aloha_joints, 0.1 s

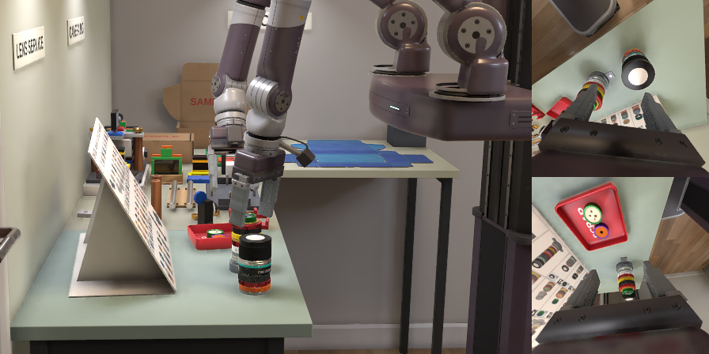R joints 14 40 41 85 54 35 -155, 416 -171 135, 0 48 -88, -100 0 0, 77. L joints -14 36 37 95 48 6 -80, 420 82 135, 11 -11 -99, 71 70 0, 78. Torso joints 870. Base. Camera 672 1644 542, -17 -96 -21, -99 17 2
[-0.238, 0.627, 0.653, 1.656, 0.844, 0.110, -1.389, 0.83, 0.247, 0.704, 0.708, 1.475, 0.947, 0.613, -2.702, 0.82, 0.870, 0.000, 0.000, 0.000]

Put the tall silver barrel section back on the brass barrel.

[-0.218, 0.950, 0.079, 1.981, 0.527, 0.067, -0.985, 0.83, 0.247, 0.705, 0.708, 1.475, 0.947, 0.613, -2.702, 0.82, 0.870, 0.000, 0.000, 0.000]
